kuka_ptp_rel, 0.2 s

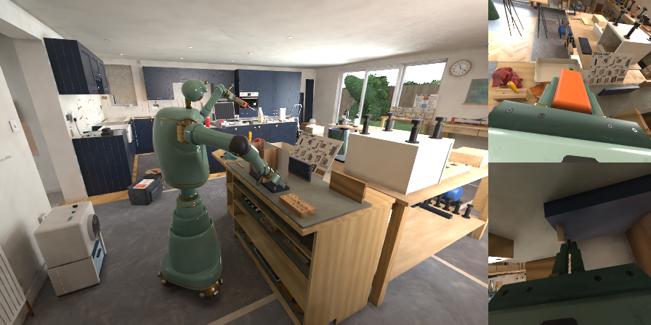R joints 92 47 -125 102 24 -43 -73, 580 -241 903, 73 14 -67, -20 98 -1, 6. L joints 56 80 2 108 109 -102 47, 467 490 1358, 87 0 -49, -2 -100 -2, 42. Torso joints 364. Base. Camera 140 -1303 1431, 18 93 -32, 98 -19 -1

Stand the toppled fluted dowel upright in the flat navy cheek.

R: PTP_REL {A1 -0.95, A2 -0.16, A3 0.26, A4 -0.75, A5 -0.98, A6 0.38, A7 0.36}
R: GRIP(0.1)
L: PTP_REL {A1 0.23, A2 -0.04, A3 -0.23, A4 0.00, A5 -0.03, A6 -0.04, A7 0.04}
L: GRIP(31.8)
